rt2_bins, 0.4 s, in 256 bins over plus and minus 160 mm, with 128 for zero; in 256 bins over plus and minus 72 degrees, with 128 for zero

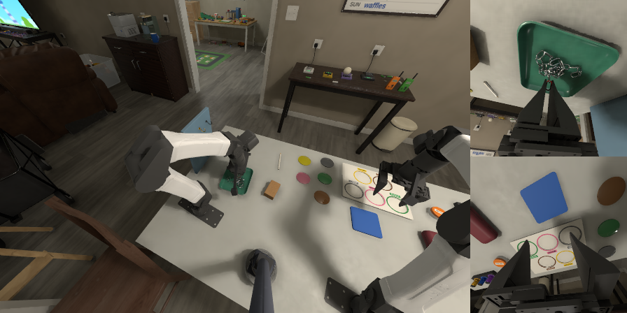R 398 -297 127, 0 -1 -100, 5 100 -1, 75. L 264 232 41, 38 5 -92, -26 97 -5, 9. Camera -93 40 642, 56 33 -76, 51 -86 0

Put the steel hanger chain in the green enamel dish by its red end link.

0 128 128 128 128 128 128 0 128 129 132 128 128 127 133
